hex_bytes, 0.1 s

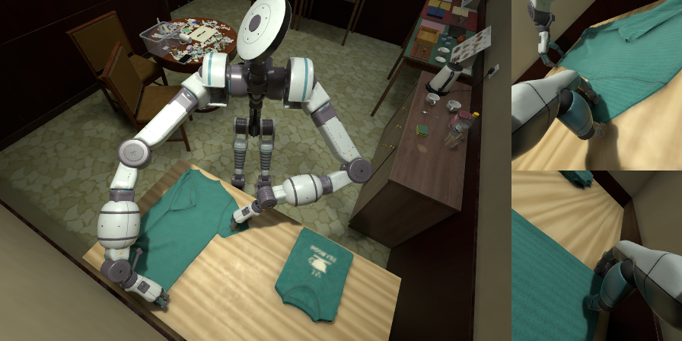R -383 1191 134, -5 100 -8, 86 0 -50, 58, tips 21 19 153, 30 97 154, 6 97 155. L -16 1190 478, 0 100 0, 90 0 43, 47, tips 21 -24 153, 30 -92 155, 6 -92 154. Base. Camera 2012, 4 83 56, 100 -5 0

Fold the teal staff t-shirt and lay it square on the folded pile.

8038017FB8008008008628008008008008008008008008008038007F880080080099E800800800800800800800800800800800800
